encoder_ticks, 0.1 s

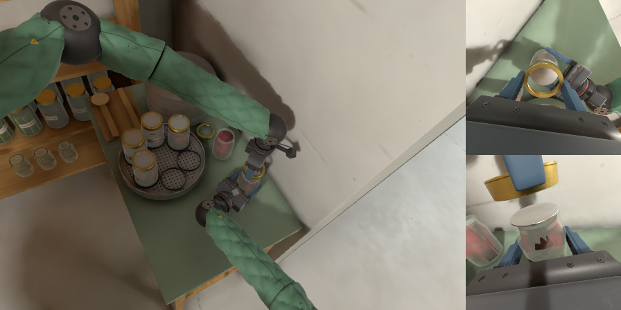R joints 63 26 -104 89 -23 -75 -67, 896 -54 882, 98 -10 -17, -10 -99 0, 76. L joints 95 11 -120 74 103 -63 159, 890 -51 980, 0 0 -100, -98 -18 0, 71. Torso joints 836. Base. Camera 374 -191 1811, 51 22 -83, 60 -78 16
2764,2344,863,3063,1789,1191,1287,76,3125,2175,685,2887,3220,1327,3855,71,836,0,0,2048

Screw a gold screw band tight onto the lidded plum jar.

2764,2344,863,3064,1788,1190,1287,66,3117,2174,684,2883,3214,1332,3856,61,836,0,0,2048
